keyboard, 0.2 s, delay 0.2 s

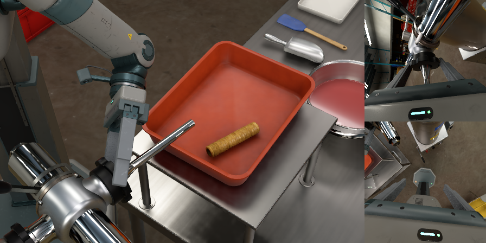R -519 577 724, 0 100 0, -99 0 -11, 128. L -139 796 533, -11 37 -92, -36 85 39, 91. Camera 944, -1 76 65, 100 2 0

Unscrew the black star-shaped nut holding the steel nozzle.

L> i6 j5 x10
